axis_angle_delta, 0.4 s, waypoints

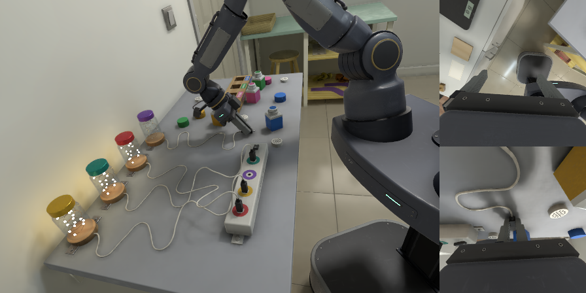R 367 -334 849, -51 20 -84, -37 -93 0, 12. L 334 338 1074, 0 0 -100, 0 -100 0, 110. Base. Camera 542 347 1296, -9 -81 -58, -95 24 -19

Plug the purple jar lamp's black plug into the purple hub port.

right position: 0.3 1.9 5.8; rotation: -0.55 -0.81 -0.20 17.5; gripper: 0.0
left position: 0.0 0.0 0.0; rotation: -0.10 -0.99 -0.02 0.1
base: 0.0 0.0 0.0
